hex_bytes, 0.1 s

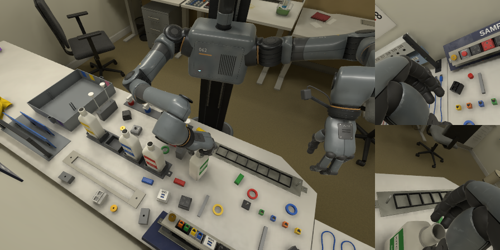R 43 597 336, -1 100 1, 97 1 25, 38, tips 17 19 124, 26 74 125, 6 74 125, -13 41 66. L 365 482 246, 0 100 0, 8 0 100, 38, tips 17 -19 124, 26 -74 125, 6 -74 124, -13 -40 66. Base. Camera 794, 0 79 61, 100 0 0

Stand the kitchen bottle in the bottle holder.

807804812800800800A427FE8258007FC7E68008007D98018008008008008008008008008009AB800800800800800800800800800800800800800800800
